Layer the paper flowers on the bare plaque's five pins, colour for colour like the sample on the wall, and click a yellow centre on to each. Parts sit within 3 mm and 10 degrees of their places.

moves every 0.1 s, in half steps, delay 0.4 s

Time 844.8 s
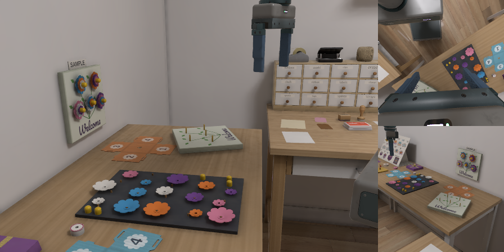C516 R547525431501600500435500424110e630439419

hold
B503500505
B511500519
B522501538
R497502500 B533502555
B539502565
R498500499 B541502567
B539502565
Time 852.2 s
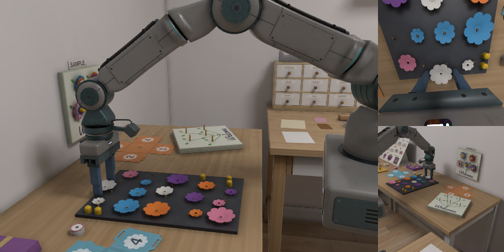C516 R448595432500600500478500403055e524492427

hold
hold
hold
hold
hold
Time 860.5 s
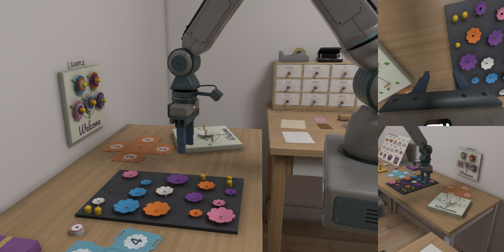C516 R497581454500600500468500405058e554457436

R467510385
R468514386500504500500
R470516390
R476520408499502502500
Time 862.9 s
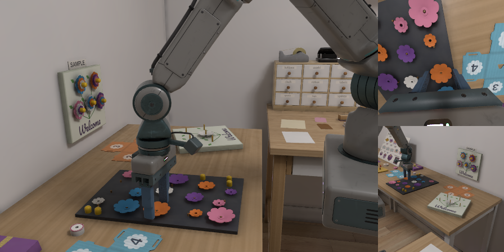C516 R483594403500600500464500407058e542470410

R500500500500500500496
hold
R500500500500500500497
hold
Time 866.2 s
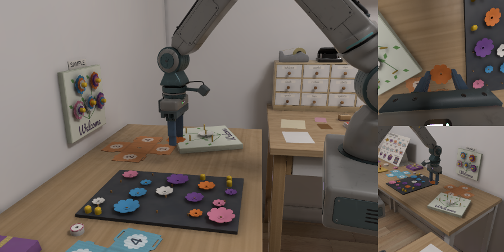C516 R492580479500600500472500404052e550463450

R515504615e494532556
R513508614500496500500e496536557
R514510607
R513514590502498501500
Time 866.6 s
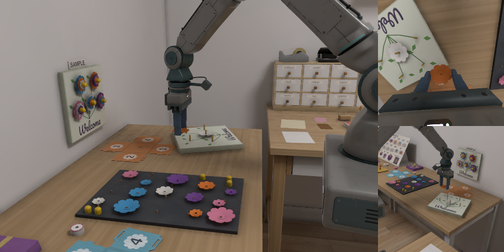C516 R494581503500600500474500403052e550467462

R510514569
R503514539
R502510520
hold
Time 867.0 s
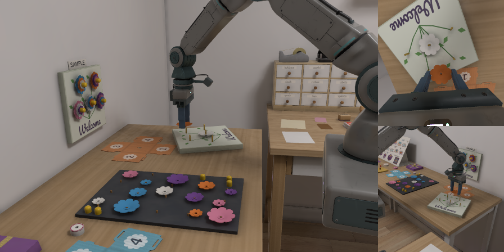C516 R497583524500600500476500403052e550475474

hold
hold
hold
hold
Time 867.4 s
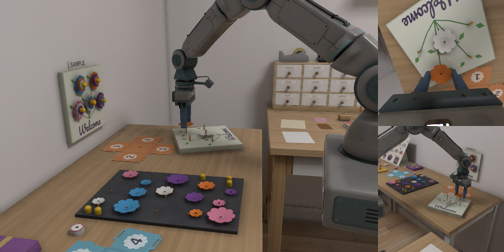C516 R498585530500600500476500403052e549478477

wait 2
R500502500
R500504500
R500506500
R500506500
hold
R500504500
R500504500
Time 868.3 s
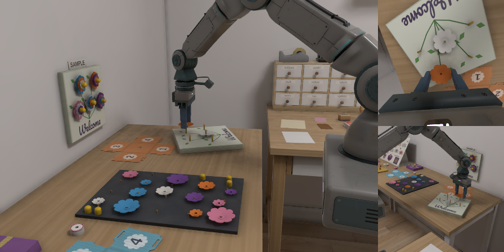C516 R498586530500600500476500403052e549478477

R500506500
hold
hold
hold
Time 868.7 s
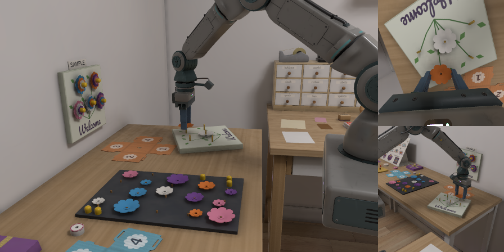C516 R498587530500600500476500403052e549479478

R501506498
R500510500
R500516500
R500516500
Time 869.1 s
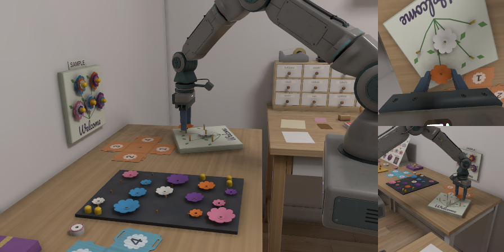C516 R498587530500600500476500403052e549479478

R500516500
R500512500500500500507
hold
hold
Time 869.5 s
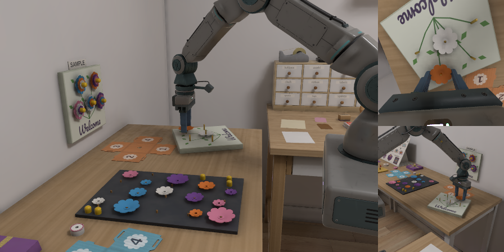C516 R498590530500600500476500403052e548480478

hold
R500500500
hold
hold
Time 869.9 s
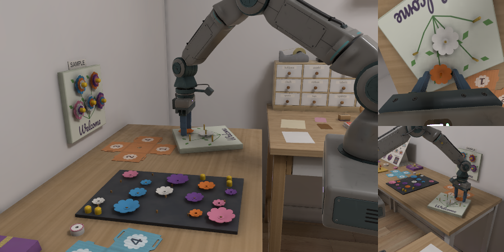C516 R498592530500600500476500403059e548481479

R500488500
R498474496500498500500
R495466478500494500500
R489468454500488500500
R481474426500486500500
R474478404500484500500
R473482393498484499500
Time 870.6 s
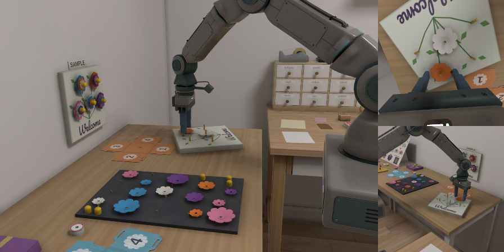C516 R497587528500600500478500402059e549478477

R472486392498484499500
R472490392500486500500
R471494389500488500500
R471494389500488500500
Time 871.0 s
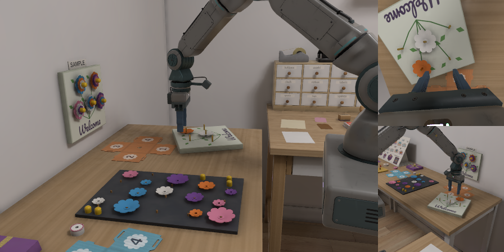C516 R493583510500600500489500401059e549471467

R472496392498486499500
R472496392500486500500
R471498389500488500500
R471500389500488500500
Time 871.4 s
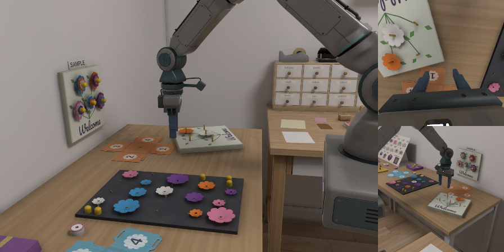C516 R487581488500600500498500400059e548467456

R470502390498488499500
R472502392499488502500
R471502389499488502500
R473504390500486500500
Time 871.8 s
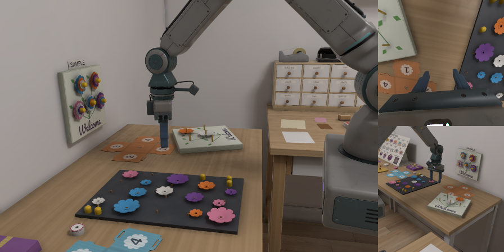C516 R481581466500600500507500400059e546465446

R472506392500486500500
R472510392500488500500
R473510390500488500500
R472514392500488500500
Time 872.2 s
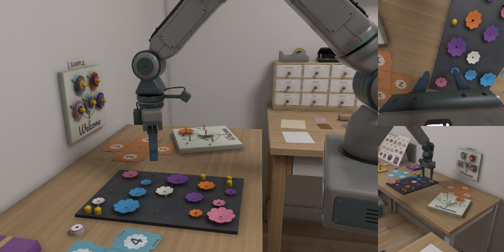C516 R476581443500600500516500401059e543466436

R475518397500488500500e480528446
R479520417e481528455
R485522437499496502500e483524467
R490518465e487516481
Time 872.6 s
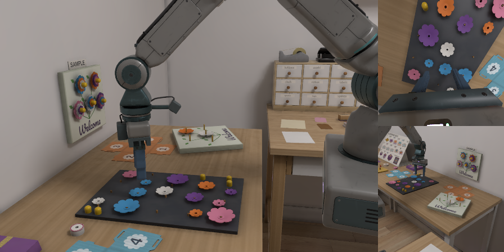C516 R470583421500600501525500403059e539470426

R496514486
R498506496
hold
hold
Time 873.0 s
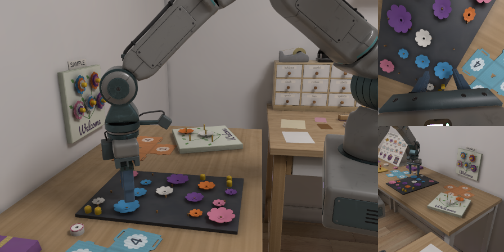C516 R467588407500600500529500404059e536475418

hold
hold
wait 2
R499510502
R499520502
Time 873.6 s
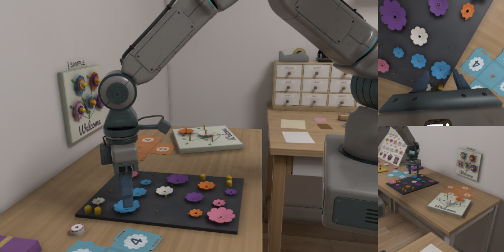C516 R467589407500600500528500404059e535475418

R499526502
R500524500
R500520500
R500512500
R500504500
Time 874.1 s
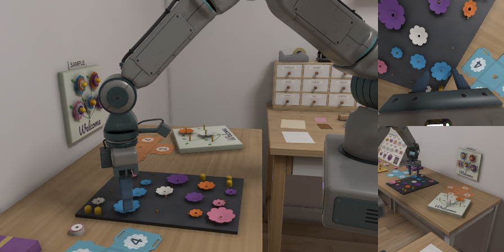C516 R466592407500600500528500404059e534477418

hold
R500500500500500500497
R500500500500500500496
hold
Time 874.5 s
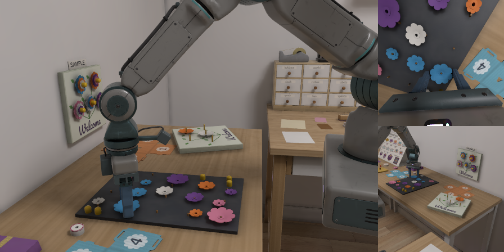C516 R466595407500600500528500404059e533479418

R502500501500500500497
hold
hold
R500500500
hold
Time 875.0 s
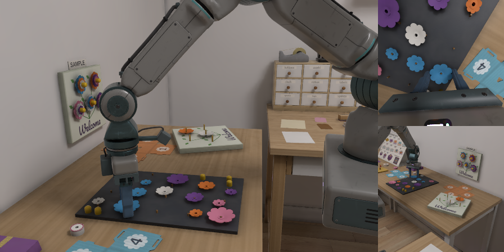C516 R466595407499600500528500404053e533479418

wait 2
R500500500500498500497
R500500500500500500496
R500500500500500500509
R500500500500500500497
hold
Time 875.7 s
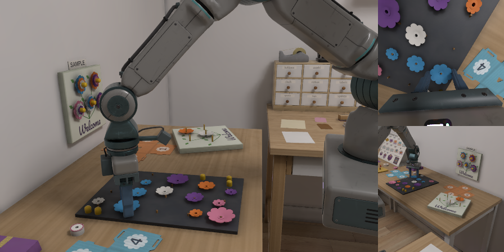C516 R466595407500600500529500404052e533479418

hold
R500500500500500500496
R500500500500500500509
R500500500500500500497
hold
